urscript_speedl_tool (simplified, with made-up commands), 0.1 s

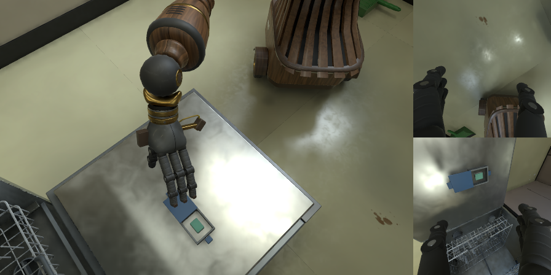R -102 584 202, -5 83 -56, 59 -43 -68, 126, tips 0 -75 145, 23 74 147, 0 74 147, -23 74 147. L 633 603 404, 0 100 0, -100 0 6, 126, tips 0 76 145, 23 -74 147, 0 -74 147, -23 -74 147. Camera 816, -2 89 46, 100 2 0

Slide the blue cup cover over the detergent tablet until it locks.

right: speedl(in_tool([0.000, 0.000, 0.000, 0.00, 0.00, 0.00]), a=5)
right: rq_move(0)
right: set_thumb([0.000, 0.000, 0.000])
right: set_index([0.000, 0.000, 0.000])
right: set_middle([0.000, 0.000, 0.000])
right: set_ring([0.000, 0.000, 0.000])
left: speedl(in_tool([0.000, 0.000, 0.000, 0.00, 0.00, 0.00]), a=5)
left: rq_move(0)
left: set_thumb([0.000, 0.000, 0.000])
left: set_index([0.000, 0.000, 0.000])
left: set_middle([0.000, 0.000, 0.000])
left: set_ring([0.000, 0.000, 0.000])
